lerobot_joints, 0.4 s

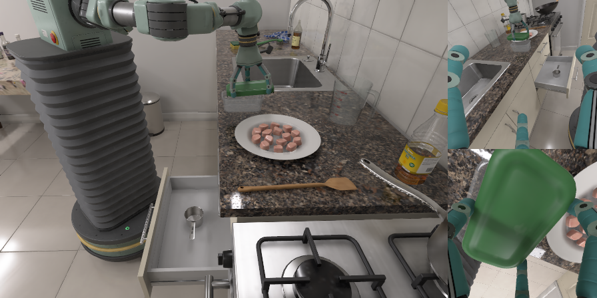R joints 61 95 -65 97 -123 99 -72, 341 -620 1016, 6 -8 -100, -71 -71 1, 124, tips 0 -73 147, 61 33 147, -59 33 148. L joints 50 26 -29 90 -90 98 -161, 478 31 1153, -26 -95 -16, -95 21 24, 142, tips 0 82 147, 71 -41 147, -71 -41 147. Torso joints 432. Camera -366 -1159 1377, 59 56 -58, 69 -73 0
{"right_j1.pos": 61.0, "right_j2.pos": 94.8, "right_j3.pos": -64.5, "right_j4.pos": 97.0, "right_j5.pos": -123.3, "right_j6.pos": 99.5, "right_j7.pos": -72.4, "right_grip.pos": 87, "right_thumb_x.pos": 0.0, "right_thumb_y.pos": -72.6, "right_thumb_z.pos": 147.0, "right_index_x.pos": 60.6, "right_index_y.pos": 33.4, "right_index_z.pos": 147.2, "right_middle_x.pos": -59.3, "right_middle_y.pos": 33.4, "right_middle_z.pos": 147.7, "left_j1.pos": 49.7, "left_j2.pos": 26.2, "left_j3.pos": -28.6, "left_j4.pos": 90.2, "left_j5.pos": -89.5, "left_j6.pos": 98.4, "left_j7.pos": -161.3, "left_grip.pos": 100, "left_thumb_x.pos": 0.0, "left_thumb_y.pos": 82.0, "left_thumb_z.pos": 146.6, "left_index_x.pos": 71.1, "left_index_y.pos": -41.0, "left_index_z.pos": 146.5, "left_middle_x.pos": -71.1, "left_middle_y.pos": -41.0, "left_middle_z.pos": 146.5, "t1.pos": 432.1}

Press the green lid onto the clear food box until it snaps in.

{"right_j1.pos": 60.1, "right_j2.pos": 95.1, "right_j3.pos": -65.4, "right_j4.pos": 103.4, "right_j5.pos": -123.4, "right_j6.pos": 98.2, "right_j7.pos": -64.9, "right_grip.pos": 77, "right_thumb_x.pos": 0.0, "right_thumb_y.pos": -59.6, "right_thumb_z.pos": 148.8, "right_index_x.pos": 48.5, "right_index_y.pos": 22.8, "right_index_z.pos": 149.2, "right_middle_x.pos": -48.1, "right_middle_y.pos": 23.7, "right_middle_z.pos": 149.5, "left_j1.pos": 49.7, "left_j2.pos": 26.1, "left_j3.pos": -28.6, "left_j4.pos": 90.1, "left_j5.pos": -89.6, "left_j6.pos": 98.4, "left_j7.pos": -161.3, "left_grip.pos": 100, "left_thumb_x.pos": 0.0, "left_thumb_y.pos": 82.0, "left_thumb_z.pos": 146.6, "left_index_x.pos": 71.1, "left_index_y.pos": -41.0, "left_index_z.pos": 146.5, "left_middle_x.pos": -71.1, "left_middle_y.pos": -41.0, "left_middle_z.pos": 146.5, "t1.pos": 432.1}
